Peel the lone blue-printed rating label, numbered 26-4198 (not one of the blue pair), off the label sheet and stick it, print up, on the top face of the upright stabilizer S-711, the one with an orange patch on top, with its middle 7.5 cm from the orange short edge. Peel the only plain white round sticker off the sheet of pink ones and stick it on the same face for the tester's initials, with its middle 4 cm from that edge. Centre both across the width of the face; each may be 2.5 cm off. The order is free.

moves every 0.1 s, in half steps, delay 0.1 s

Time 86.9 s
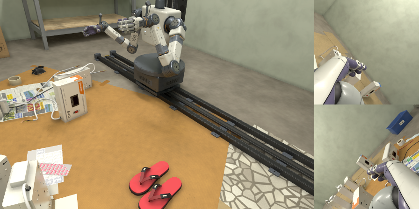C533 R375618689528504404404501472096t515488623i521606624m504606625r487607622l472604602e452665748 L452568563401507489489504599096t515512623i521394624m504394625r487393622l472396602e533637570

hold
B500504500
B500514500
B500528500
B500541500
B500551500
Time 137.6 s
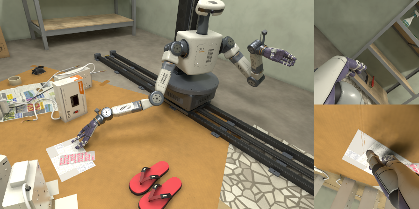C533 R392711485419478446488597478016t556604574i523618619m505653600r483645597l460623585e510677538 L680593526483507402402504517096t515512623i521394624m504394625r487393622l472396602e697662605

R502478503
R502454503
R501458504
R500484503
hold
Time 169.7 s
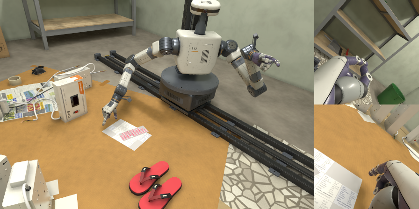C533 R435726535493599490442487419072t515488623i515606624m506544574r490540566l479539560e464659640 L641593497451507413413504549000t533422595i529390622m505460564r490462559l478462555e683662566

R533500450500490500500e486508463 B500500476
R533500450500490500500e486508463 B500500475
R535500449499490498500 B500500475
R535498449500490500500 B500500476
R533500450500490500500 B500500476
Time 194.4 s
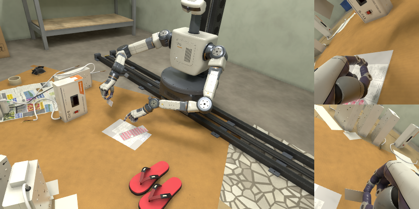C533 R432685542501598479438484423000t517541606i519551609m507545563r490542556l478542551e445645653 L476731540480598497597521514000t533422595i529390622m505460564r490462559l478462555e587675523

R470408526488504496500 L553488482
R464410528488504496500 L554490476
R458414530488504496500 L556492472e554482472
R447418532485502496500 L559496468e555478471
R438424534485502496500 L562498466
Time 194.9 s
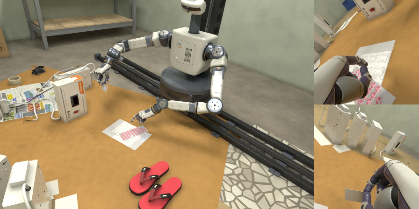C533 R423661548503595468436477427000t517541606i519551609m507545563r490542556l478542551e443636663 L490728535480598497597521514000t533422595i529390622m505460564r490462559l478462555e601673517

R431436537488504496500 L566498461
R425444536488504496500 L567498456
R416458537488504496500e501476526 L567502450
R409470535488504496500 L558502457
R404484534486504498500 L534502476
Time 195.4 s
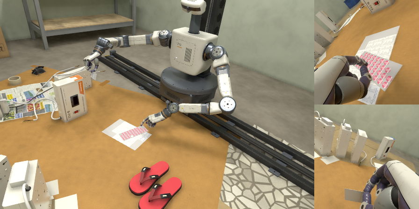C533 R404647557505590457433471432000t517541606i519551609m507545563r490542556l478542551e443629671 L507727524480598497597521514000t533422595i529390622m505460564r490462559l478462555e617666511

R401498530485504496500 L511502492
R402510528486504498500
R402518525488504496500t504522483i506478479r500501500
R403528522488504496500
R405534518486504498500
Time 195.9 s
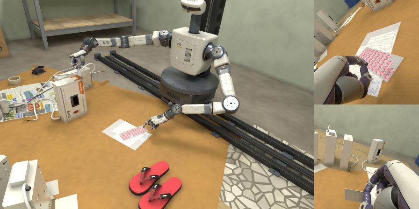C533 R379648563507584447430466438000t517541606i519551609m507545563r490543556l478542551e443630669 L509728522480598498597520514000t533422595i529391622m505460564r490462559l478462555e621664510

R406540515486504498500
R420538512489504498500
R456524507
hold
hold
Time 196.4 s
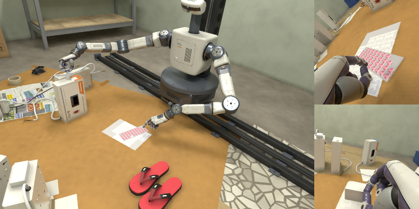C533 R361655566507579439428462442000t517541606i519551609m507545563r490543556l478542551e442635655 L509728522480598498597520514000t533422595i529391622m505460564r490462559l478462555e621664510

hold
R500510500
R500518500
R502522499
R502518499
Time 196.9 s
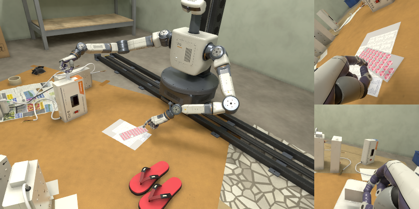C533 R361657566507579439427462442000t517541606i519551609m507545563r490543556l478542551e442635655 L509728522480598498597520514000t533422595i529391622m505460564r490462559l478462555e621664510

R505516504503500498500
R507516510507500495500
R508514511508500494500
R509512509507500493500
R507510507509500491500
